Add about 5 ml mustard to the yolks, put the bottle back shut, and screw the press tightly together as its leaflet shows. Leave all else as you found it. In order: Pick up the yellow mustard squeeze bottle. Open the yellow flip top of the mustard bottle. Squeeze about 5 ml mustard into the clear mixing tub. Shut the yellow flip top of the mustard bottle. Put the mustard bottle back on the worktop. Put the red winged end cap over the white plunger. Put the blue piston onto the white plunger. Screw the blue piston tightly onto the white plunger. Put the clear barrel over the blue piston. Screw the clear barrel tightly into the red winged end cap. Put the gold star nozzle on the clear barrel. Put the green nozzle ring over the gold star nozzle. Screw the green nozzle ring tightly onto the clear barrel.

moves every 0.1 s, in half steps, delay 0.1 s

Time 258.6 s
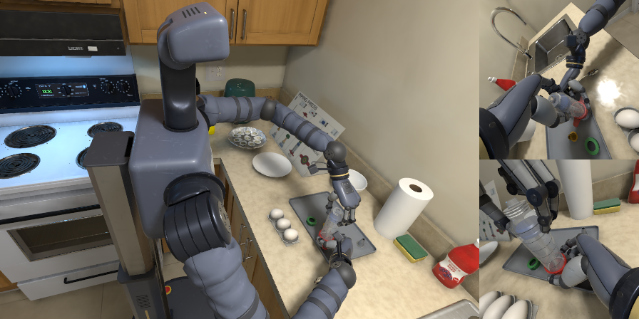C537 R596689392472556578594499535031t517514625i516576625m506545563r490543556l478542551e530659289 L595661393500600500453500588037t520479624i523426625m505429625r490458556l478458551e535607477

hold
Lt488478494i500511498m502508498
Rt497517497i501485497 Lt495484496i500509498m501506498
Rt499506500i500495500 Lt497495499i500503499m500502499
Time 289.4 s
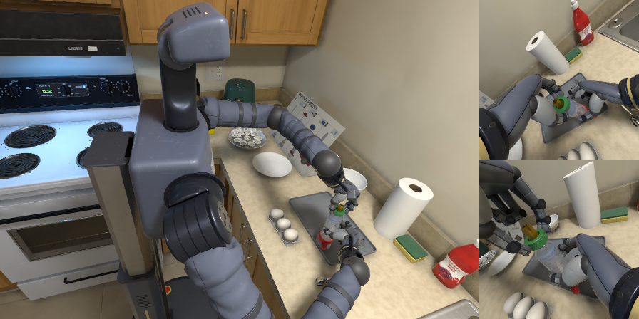C537 R595673392463547580591500542040t515520624i523574625m506575625r490543556l478542551e533656287 L594651392500600499405500470035t515478624i523428625m506427625r490460566l479461559e542608461

L498500502502500502500t502479495i499510498m500511497l501500497
Lt501482496r500500497
Lt500489498i499507499m500508498r500500497l501499497
Rt500520496 L500500500500508500500i499506499
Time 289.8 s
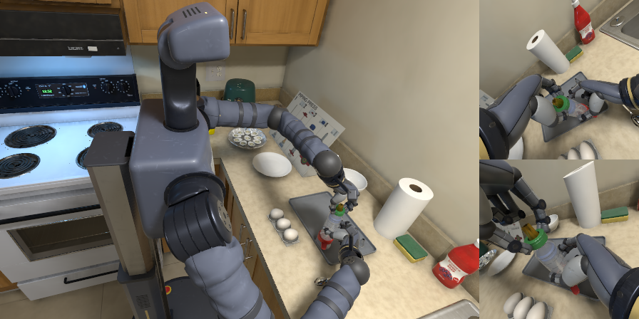C537 R595673392463547580591500542040t515519624i523574625m506575625r490543556l478542551e533656287 L594651392500600500405500469032t516476624i524429625m507428625r490460562l479461556e542608461

L498500502500532500500r500500497e489494531
L498500502500560500500m499507498r500499497l500500498
L500500502500584500500t500486497l500500498
L500500502498598502500t500484496i499507498m500508497r500499497l500500498e469496564
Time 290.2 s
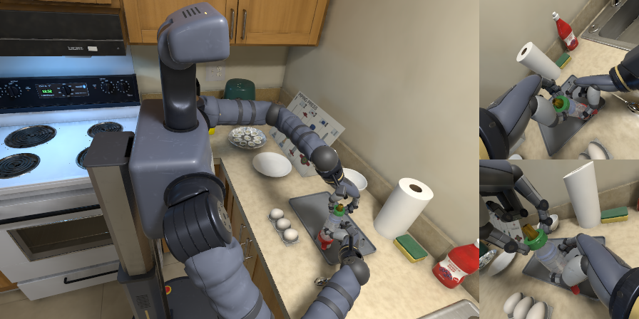C537 R595673392463547580591500542040t514519624i523574625m506575625r490543556l478542551e533656287 L594651392499600501402499520032t516476624i523429625m506429625r490459559l479460553e539607470

L500500502498596500500t500482495i499508498m500509497l500499498e474486551
L502500502498590500500r500499498
L502500500498586500500
L502500500496582499500r500499499l500499499
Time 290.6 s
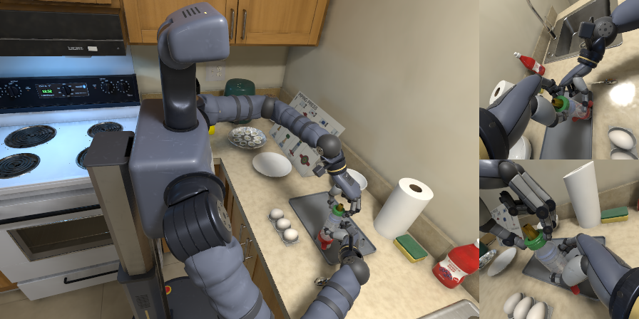C537 R595673392463547580591500541040t514520624i523574625m506575625r490543556l478542551e533656287 L594651392499600501430499572031t515476624i523430625m506429625r490458557l478459551e535606477

L502500500498582500500
L502500500498586500500
L502500498498590500500
L502500498498596500500e532502434
